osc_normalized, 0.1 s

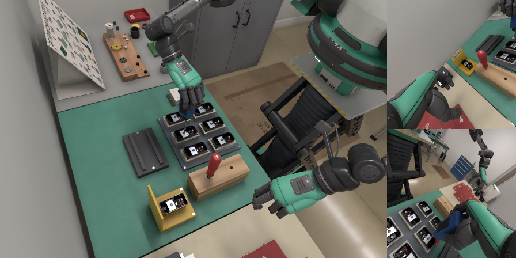R 479 -127 994, -3 12 -99, -34 93 12, 36, tips 12 19 124, 22 69 125, 5 71 125, -12 69 122, -27 67 109. L 441 244 1004, -1 -3 -100, -97 26 0, 54, tips 15 -12 124, 23 -81 125, 6 -81 126, -10 -40 66, -21 -40 59. Base. Camera 775 337 1584, -35 -49 -80, -89 45 11

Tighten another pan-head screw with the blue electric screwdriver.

[0.003, 0.003, 0.016, -0.001, 0.004, -0.018, 0.57, 0.007, 0.000, 0.001, 0.000, 0.000, 0.000, -0.006, -0.004, 0.002, 0.000, 0.000, 0.000, 0.000, 0.000, 0.000, 0.000, 0.000, 0.000, 0.000, 0.000, 0.000, -0.12, 0.000, 0.000, 0.000, 0.000, 0.000, 0.000, 0.000, 0.000, 0.000, 0.000, 0.000, 0.000, 0.000, 0.000, 0.000, 0.000, 0.000, 0.000]
